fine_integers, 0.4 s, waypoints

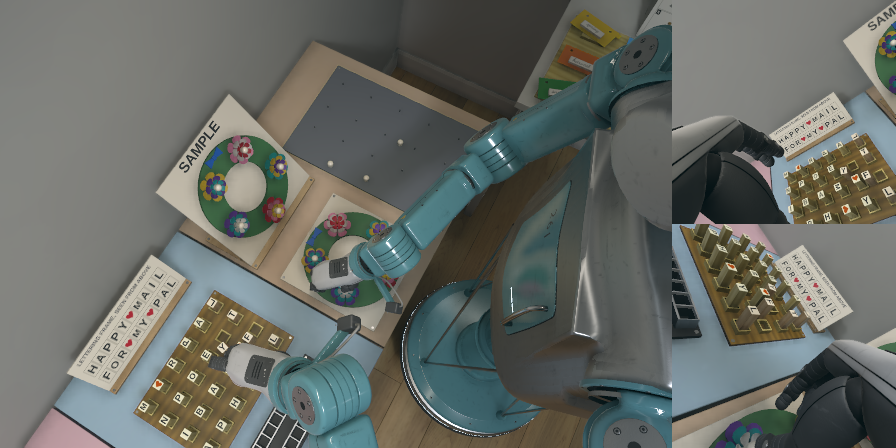R 430 57 57, 0 0 -100, 97 26 0, 16, tips 15 25 124, 15 69 125, 6 44 74. L 473 250 303, 0 0 -100, -100 0 0, 96, tips 15 12 123, 21 -106 124, 4 -106 125. Base. Camera 344 286 1092, 11 -33 -94, -97 -25 -2
43047,5720,5718,-19126,-24908,12,1631,1532,2479,12431,1550,6860,12512,627,4360,7429,47292,25009,30336,22227,-22200,-13,9600,1521,1198,12310,2118,-10567,12424,409,-10621,12529,0,0,0

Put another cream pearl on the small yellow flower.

43066,4473,6209,-19201,-24859,-96,181,1644,3799,12130,1652,5743,12211,627,4359,7229,47283,24945,30346,22226,-22199,-15,9600,1521,1198,12310,2118,-10567,12424,409,-10621,12529,18,25,-1
